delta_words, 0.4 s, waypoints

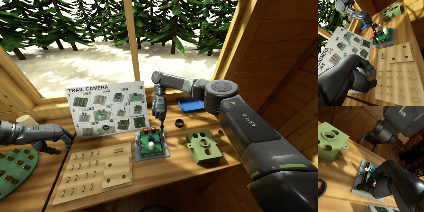R 23 454 424, 0 100 1, -1 1 -100, 0, tips 15 35 124, 17 58 126, 7 44 69, -9 41 61, -21 40 55. L -361 395 210, 0 100 0, -73 0 -68, 13, tips 15 -33 125, 24 -61 126, 7 -61 126, -10 -41 66, -22 -39 59. Base. Camera 567, 1 65 76, 100 -1 0

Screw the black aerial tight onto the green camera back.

R right 0 cw 53 close 1t502510497i501487495m500500496r499500497l500501497 L right 0 close 1t500500500m500500500r500500499l500500500
